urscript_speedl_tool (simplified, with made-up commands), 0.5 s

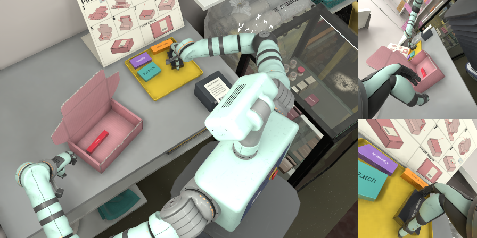R 85 1470 1106, 0 100 0, -27 0 96, 81, tips 12 -10 103, 17 89 104, 4 86 105. L -270 1328 537, 4 100 8, -45 9 -89, 34, tips 13 -16 104, 18 -63 105, 4 -63 105. Base. Camera 2340, 6 87 48, 100 -7 0

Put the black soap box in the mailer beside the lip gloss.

right: speedl(in_tool([0.000, 0.000, 0.000, 0.00, 0.00, 0.00]), a=5)
right: rq_move(54)
right: set_thumb([0.001, 0.044, 0.006])
right: set_index([0.000, -0.032, 0.008])
right: set_middle([0.000, -0.020, 0.001])
left: speedl(in_tool([0.000, 0.000, 0.000, 0.00, 0.00, 0.00]), a=5)
left: rq_move(147)
left: set_thumb([0.000, 0.000, 0.000])
left: set_index([0.000, 0.000, 0.000])
left: set_middle([0.000, 0.000, 0.000])
set_base([0.000, 0.000, 0.000])
